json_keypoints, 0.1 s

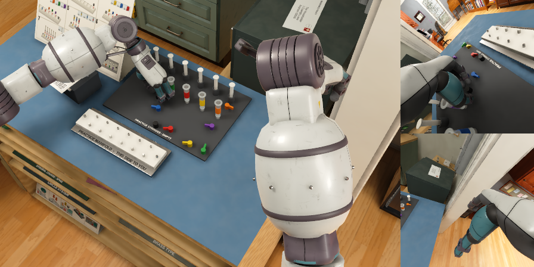R 792 -155 492, 0 0 -100, 100 0 0, 119, tips 21 -14 152, 30 130 154, 6 130 155. L 793 411 32, 12 1 -99, -13 99 -1, 30, tips 22 -33 153, 34 -83 154, 9 -83 154. Base. Camera 285 -440 1189, 36 44 -82, 76 -65 -2
{"right": {"points": [791.7, -154.2, 612.0, 722.5, -154.5, 491.8, 861.5, -154.5, 492.1], "thumb": [21.3, -13.6, 151.9], "index": [30.0, 129.6, 153.6], "middle": [5.7, 130.2, 154.5]}, "left": {"points": [778.2, 409.4, 151.5, 789.4, 435.5, 32.2, 796.0, 385.7, 32.5], "thumb": [21.5, -32.8, 153.3], "index": [33.5, -83.4, 154.1], "middle": [8.7, -83.4, 154.2]}, "base": [0.0, 0.0, 0.000]}

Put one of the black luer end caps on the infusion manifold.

{"right": {"points": [791.6, -154.6, 611.9, 722.4, -154.8, 491.8, 861.4, -154.9, 492.1]}, "left": {"points": [778.1, 409.2, 149.5, 789.4, 435.6, 30.3, 796.0, 385.7, 30.5], "thumb": [21.7, -32.8, 153.4], "index": [33.5, -83.5, 154.0], "middle": [8.7, -83.5, 154.2]}, "base": [-0.2, 0.2, 0.000]}
